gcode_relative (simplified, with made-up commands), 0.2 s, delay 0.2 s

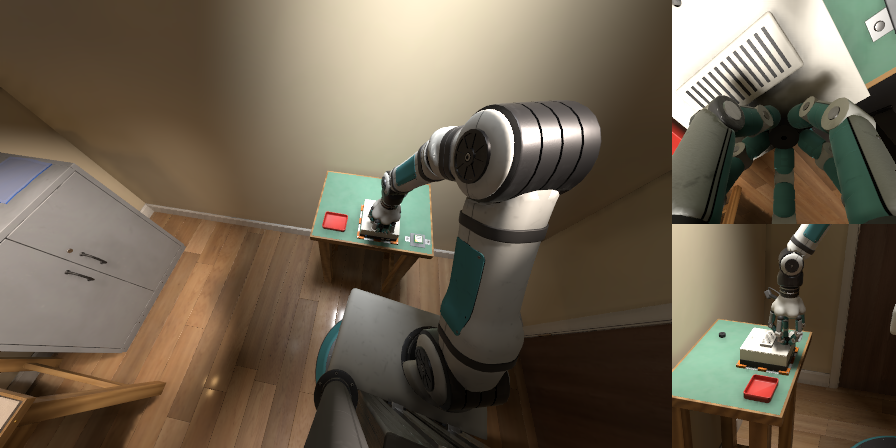R 474 177 84, 0 0 -100, -99 -15 0, 24, tips 0 -19 146, 18 -6 146, 12 16 146, -12 17 147, -19 -6 146. Camera 6 209 834, 48 16 -86, 31 -95 0

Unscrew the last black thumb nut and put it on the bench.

G91 G1 X0.2 Y-0.5 Z0.0 A-0.1 B0.1 C-0.8 S30.6
M100 (thumb) 0.0 -1.3 0.0
M100 (index) 0.9 -0.9 0.0
